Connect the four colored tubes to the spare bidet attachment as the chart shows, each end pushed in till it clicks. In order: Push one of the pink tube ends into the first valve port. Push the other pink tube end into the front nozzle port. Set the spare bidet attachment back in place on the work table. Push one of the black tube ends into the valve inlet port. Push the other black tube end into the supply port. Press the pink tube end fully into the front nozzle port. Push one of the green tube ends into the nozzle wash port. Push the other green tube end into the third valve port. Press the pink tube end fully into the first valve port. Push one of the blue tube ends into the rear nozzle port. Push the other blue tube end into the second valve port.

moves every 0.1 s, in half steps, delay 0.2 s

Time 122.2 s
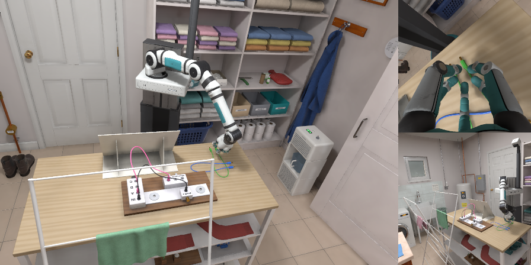C535 R565764586484579559520561423030t500477647i522493647m513518646r486519647l479493647e518644600

R491522521
R492516517
R495512514500500500500
R498508509t500502500i498500500m499499500r502498500l502501500
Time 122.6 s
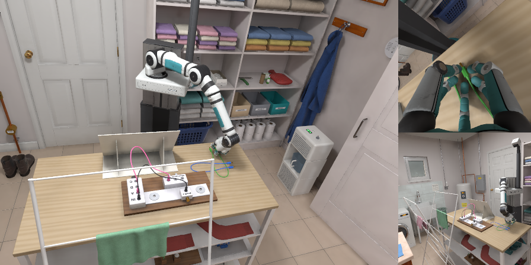C535 R564768589484578561520563425030t500477647i522493647m513518646r486519647l479493647e518648600

R499504504t500505500i495501500m497496500r504496500l505502500
R499504502t500508500i492503500m496494501r503497500l506502500
Rt500505500i495502500m498497501r503496500l506502500
R498502499t500505500i494502499m497497500r503497500l506502499
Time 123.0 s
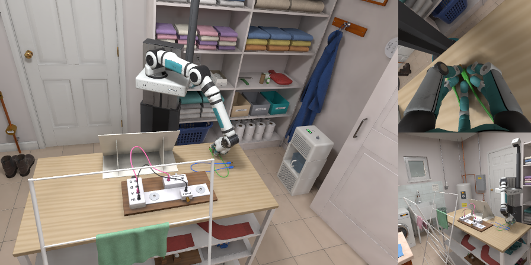C535 R564770590484578561520563425017t500484647i517495647m510513647r489513646l483495647e519649600

Rt500501500i498501499m498499500r501500500l502500499
Rt500505498i493502497m495495497r504497497l506502497
R499500502t500506497i492502496m494494496r506495496l508502496
hold
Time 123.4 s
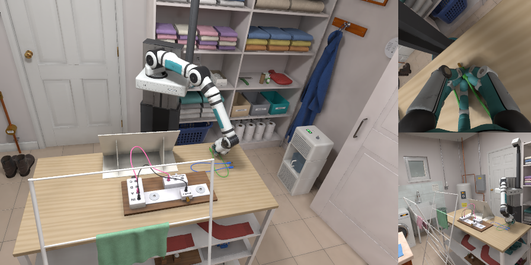C535 R564770589484578561520563425011t500488646i512496646m509510646r490511646l488496646e519650600

R499496502
R498492503i495502497
R498486503
R499480502
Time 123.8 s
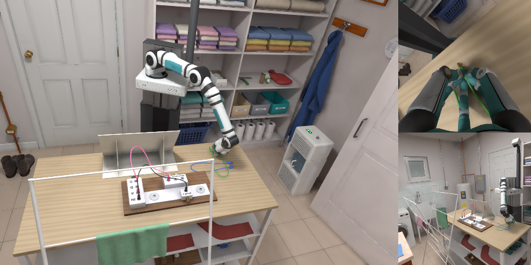C535 R564770589484578561520563425009t500489645i510497645m509509646r490510645l490497645e519650600

R498472503497500500500
R496466505494500498500
R498458506490500497500
R495454509488500496500
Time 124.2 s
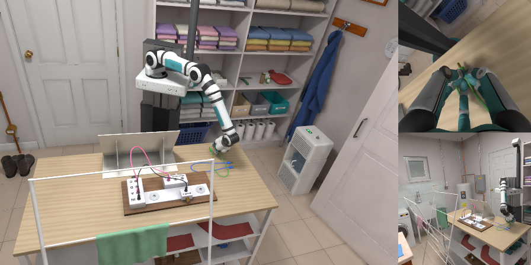C535 R564764590485580558520560423009t500489645i510497645m509509646r490510645l490497645e518643601

R497456510485500496500
R495462509485500496500
R498476506
hold
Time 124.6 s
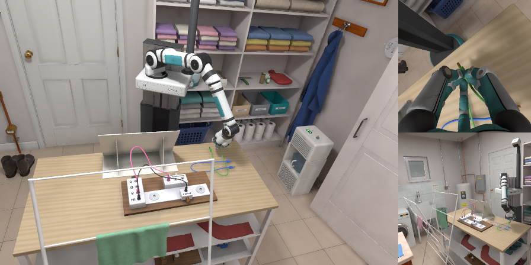C535 R563757591487585551522552418009t500489645i510497645m509509646r490510645l490497645e517629604

hold
hold
hold
hold
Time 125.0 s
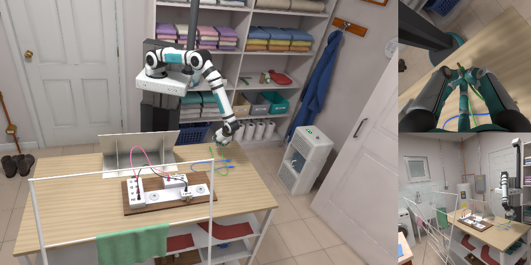C535 R564756591487586550522552417009t500489645i510497645m509509646r490510645l490497645e517628604

hold
hold
hold
R516494502493502502500
